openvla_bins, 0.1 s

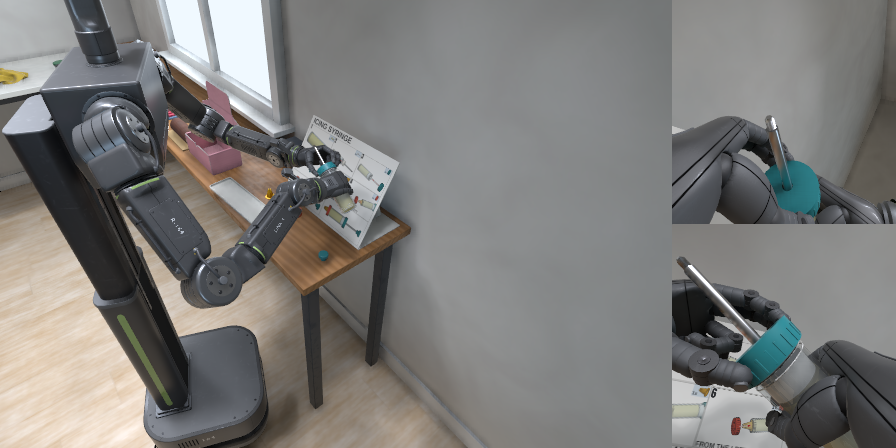R 4 -103 1102, 16 17 97, 85 -53 -4, 0, tips 13 30 102, 17 47 103, 4 35 98, -11 41 100, -23 54 91. L -27 -156 1074, 36 67 -65, -86 51 5, 45, tips 12 -8 104, 20 -64 105, 5 -67 105, -8 -36 47, -18 -35 42. Base. Camera 1725, 0 -77 -64

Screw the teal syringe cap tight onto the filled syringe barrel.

128 128 128 128 128 128 0 128 128 128 128 128 128 128 128 128 128 128 128 128 128 128 127 126 129 128 128 128 94 128 128 128 128 128 128 128 128 128 128 128 128 128 128 128 128 128 128
